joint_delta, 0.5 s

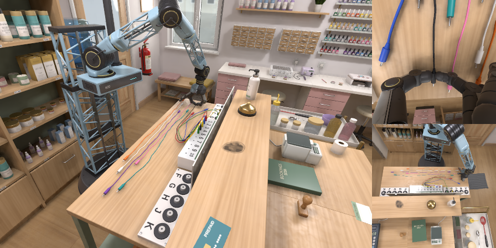R joints -24 55 33 103 -40 38 -113, 475 487 7, -9 -2 -100, -97 -20 9, 4, tips 0 -15 158, 30 125 157, 0 13 160, -30 120 161. Torso joints 591. Camera 1168 -727 682, -46 72 -52, 83 56 4

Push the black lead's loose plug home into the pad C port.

R499501499499500500500496t500503498i500490509m500494496r500496502
